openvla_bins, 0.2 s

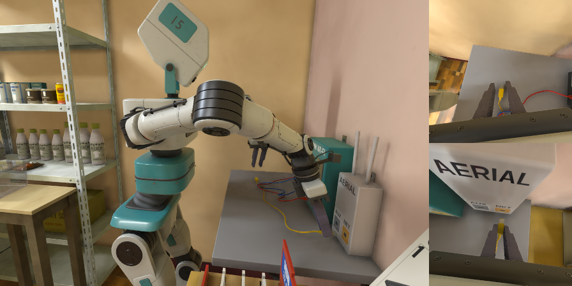R 318 248 608, 35 93 13, -16 20 -97, 15. L 222 110 1111, -7 83 55, 98 -3 17, 28. Base. Camera 416, 1 -98 -20

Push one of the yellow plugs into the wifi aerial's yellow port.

135 131 127 128 127 127 0 128 128 128 128 128 128 55 128 128 128
